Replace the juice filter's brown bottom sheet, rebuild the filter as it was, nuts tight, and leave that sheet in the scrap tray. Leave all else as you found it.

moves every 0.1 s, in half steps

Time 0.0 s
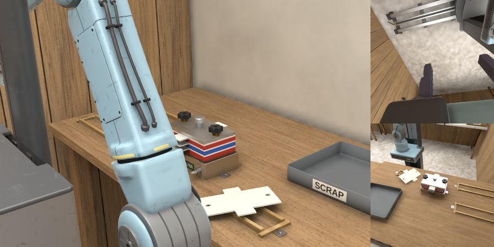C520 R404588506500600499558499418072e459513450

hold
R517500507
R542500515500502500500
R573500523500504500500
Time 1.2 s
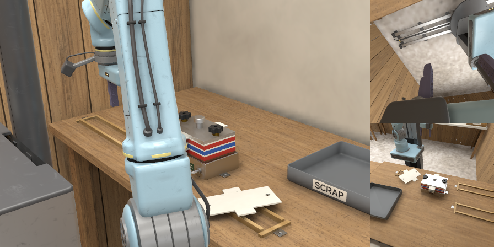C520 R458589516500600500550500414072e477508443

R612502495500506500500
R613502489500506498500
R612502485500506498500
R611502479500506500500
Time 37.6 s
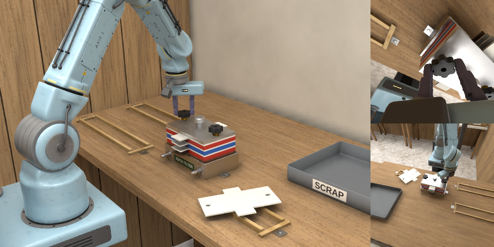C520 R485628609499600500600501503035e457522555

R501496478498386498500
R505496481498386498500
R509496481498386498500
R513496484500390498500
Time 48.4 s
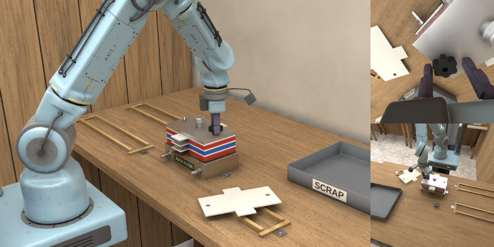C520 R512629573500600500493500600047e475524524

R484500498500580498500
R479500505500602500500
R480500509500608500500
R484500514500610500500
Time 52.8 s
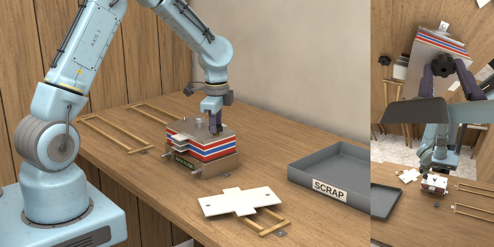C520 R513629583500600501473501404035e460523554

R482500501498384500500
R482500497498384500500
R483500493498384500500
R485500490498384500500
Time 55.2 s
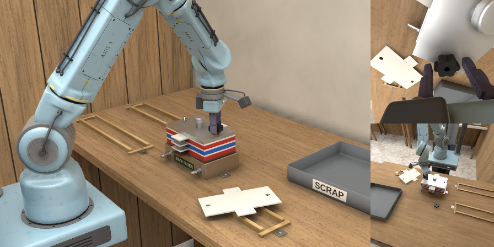C520 R510629573500600500527500596047e472523526

R480500511500610500500
R483500516500610498500
R487500518500610498500
R491500519500608500500
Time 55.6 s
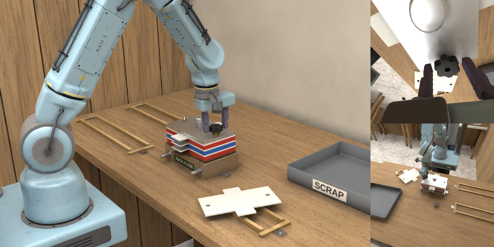C520 R506629577500600500593500536047e467520534

R497500522502610500500
R501500522500610500500
R505498523500614500500
R509500522500614500500
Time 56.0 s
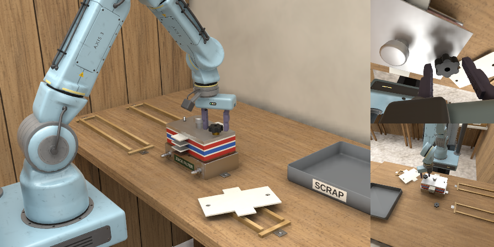C520 R506629581500600500589500455047e463520542

R513500518500614500500
R518500515500616500500
R519500511500614500500
R521500505500614500500
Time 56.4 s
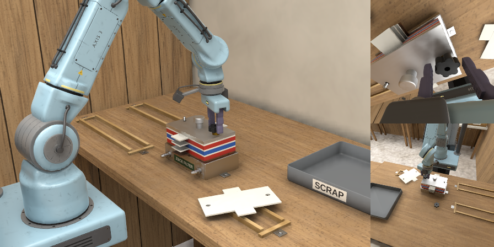C520 R510629584500600500522500402047e461522550

R524500502500614500500
R523500497500614498500
R521502493500616498500
R518500487500612500500
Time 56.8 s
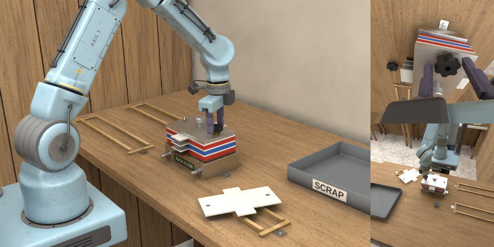C520 R515629583500600500440500420047e459524557

R517500482502614500500
R511500481502614500500
R507500479500614500500
R499500478500614500500
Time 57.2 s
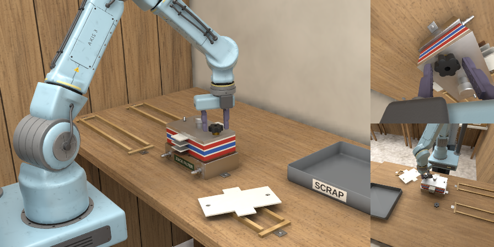C520 R517629580500600500401500483047e457526563

R491500480500612500500
R490500486500584498500
R497500493500538498500
hold
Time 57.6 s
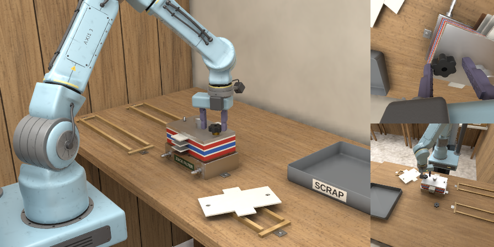C520 R516629577500600500409500542047e453527568

hold
R500500502500500500460
R500500500500500500460
R500500500500500500460
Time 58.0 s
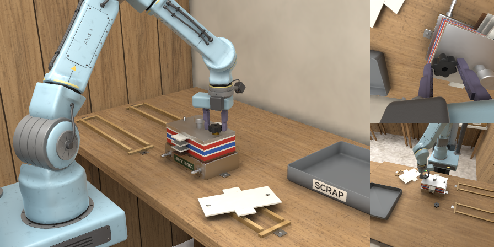C520 R516629577500600500409500542036e453527568

R500500500500500500461
hold
hold
R502500498500498500500
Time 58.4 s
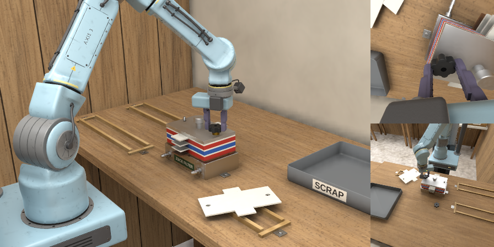C520 R516629577500600500409500542035e453527568

R504500503500468500500
R502500510500422500500
R502500516498392500500
R497500518498384500500
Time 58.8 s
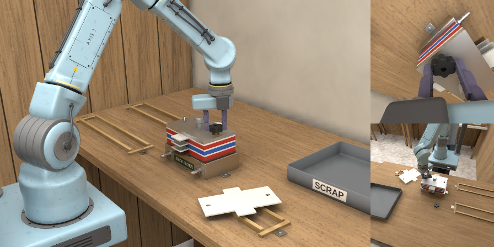C520 R516629579500600500401500483035e455526564

R496500516498384500500
R492500515498384500500
R488500512498384500500
R486500510498384500500
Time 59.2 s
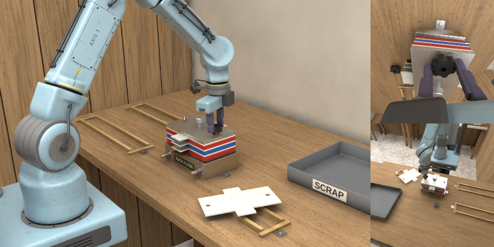C520 R514629582500600501450500413035e458524557

R485500506498386500500
R483500503498386500500
R484500500498384500500
R484500496498384500500
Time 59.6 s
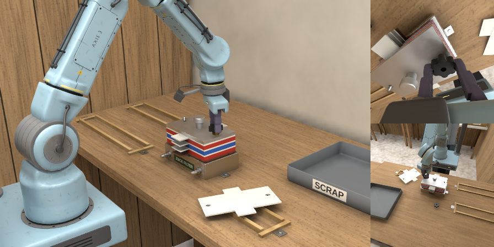C520 R510629583499600501534501406035e461522550

R485500492498384500500
R487500490498386498500
R490500486498382498500
R492500485498384498500
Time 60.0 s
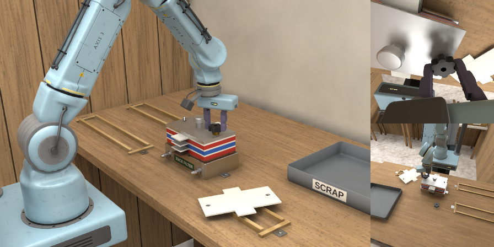C520 R507629580499600500593501464035e463521542

R497500483498384498500
R500500484498386498500
R504500484498390498500
R506500485500390498500
